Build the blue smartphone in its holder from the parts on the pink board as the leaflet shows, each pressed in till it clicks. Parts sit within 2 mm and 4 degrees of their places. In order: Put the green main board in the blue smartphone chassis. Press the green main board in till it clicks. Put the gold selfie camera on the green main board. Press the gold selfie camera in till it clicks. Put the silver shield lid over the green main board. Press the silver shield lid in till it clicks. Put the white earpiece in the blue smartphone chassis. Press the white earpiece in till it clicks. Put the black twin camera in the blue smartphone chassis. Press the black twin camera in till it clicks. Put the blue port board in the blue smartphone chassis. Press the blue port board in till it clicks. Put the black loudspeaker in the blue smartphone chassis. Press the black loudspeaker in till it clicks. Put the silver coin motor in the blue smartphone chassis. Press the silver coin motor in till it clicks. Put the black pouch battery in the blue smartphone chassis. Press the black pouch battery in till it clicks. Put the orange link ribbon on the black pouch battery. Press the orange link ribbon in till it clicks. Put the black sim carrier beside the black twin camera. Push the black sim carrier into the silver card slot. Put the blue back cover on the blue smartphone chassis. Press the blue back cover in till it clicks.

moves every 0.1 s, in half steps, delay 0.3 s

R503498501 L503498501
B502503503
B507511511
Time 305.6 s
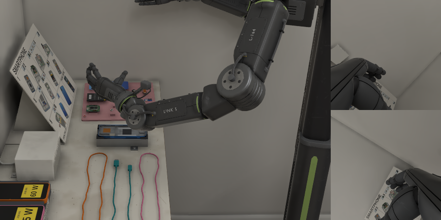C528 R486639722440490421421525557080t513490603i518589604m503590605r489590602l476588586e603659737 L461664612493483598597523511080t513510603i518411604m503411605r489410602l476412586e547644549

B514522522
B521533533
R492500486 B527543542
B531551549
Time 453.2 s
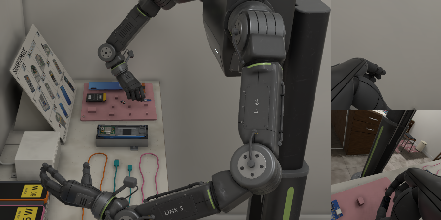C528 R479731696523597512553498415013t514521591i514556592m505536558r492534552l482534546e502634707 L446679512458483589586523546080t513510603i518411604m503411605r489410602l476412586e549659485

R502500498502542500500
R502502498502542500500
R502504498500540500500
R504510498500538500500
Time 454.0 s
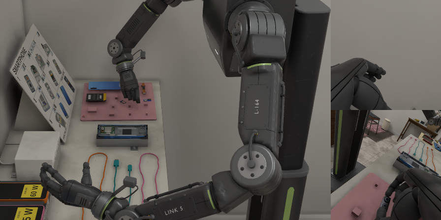C528 R480732695526597502511499401013t514521591i514556592m505536558r492534552l482534546e507633711 L446679512458483589586523546080t513510603i518411604m503411605r489410602l476412586e549660485

R502532498500506502500
R502522498
hold
hold
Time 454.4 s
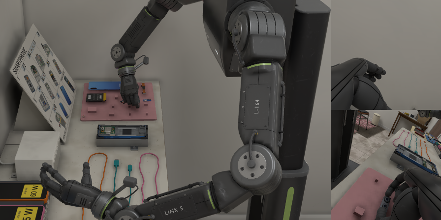C528 R480738694526597499502499400013t514521591i514556592m505536558r492534551l482534546e507637708 L445679512458483589586523546080t513510603i518411604m503411605r489410602l476412586e549660485

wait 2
R502500500
R500502502500498498500t500501500i501496499
Ri500499500
Rt500499500i500501500
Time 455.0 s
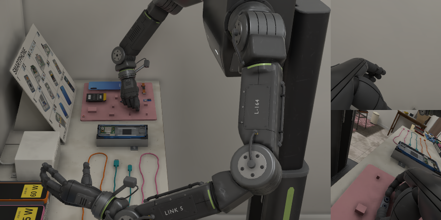C528 R480739694525597499502499400013t514521591i514556592m505536558r492534551l482534546e507638708 L446679512458483589586523546080t513510603i518411604m503411605r489410602l476412586e549660485

R502500500i500502500
Rt500497500i500503500
Rt499497500i499503500
Rt499495500i499506500m500500501r500500501l500500501
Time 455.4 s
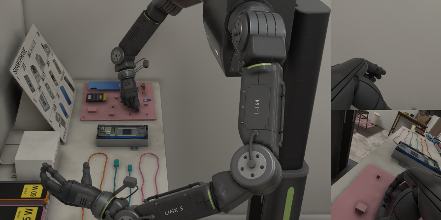C528 R480740695526597499503499400014t515520591i515557592m505536558r492534551l482534546e506639707 L446679512458483589586523546080t513510603i518411604m503411605r489410602l476412586e549660485

Rt499498499i499505499m500500503r500500502
Rt500499500i500503499m500500504r500500504l500500502
Rr500499502
R502498500r500500502
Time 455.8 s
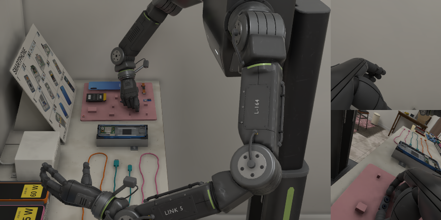C528 R480740695526596499503499400021t514515591i514562592m505536559r492534552l482534547e506639707 L446679512458483589586523546080t513510603i518411604m503411605r489410602l476412586e549660485

R502492500m500500501l500500501
R502486500l500500501
R502486500l500500501
R502490500
Rl500499501
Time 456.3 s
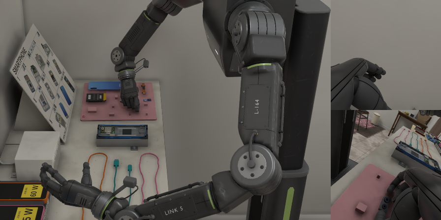C528 R480739695526596499503499400021t514515591i514563591m505536562r492534555l482534548e506638708 L445679512458483589586523546080t513510603i518411604m503411605r489410602l476412586e549660485

hold
hold
R500480500
R496464500500500502500
